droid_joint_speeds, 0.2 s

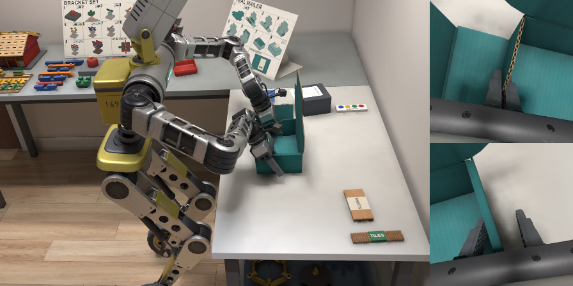R joints 78 33 -101 114 38 -89 92, 465 -135 30, 55 -21 -81, -12 -98 17, 45. L joints 72 34 -91 110 46 -79 81, 467 101 20, 44 1 -90, 2 -100 0, 2. Torso joints 318. Base. Camera 422 -1373 1017, -11 81 -58, 99 8 -8

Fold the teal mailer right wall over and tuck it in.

[0.08, 0.03, 0.10, 0.05, 0.16, 0.01, -0.11, 0.67, 0.00, 0.00, 0.00, 0.01, 0.00, -0.01, 0.01, 1.00, 0.000, 0.000, 0.000, 0.00]
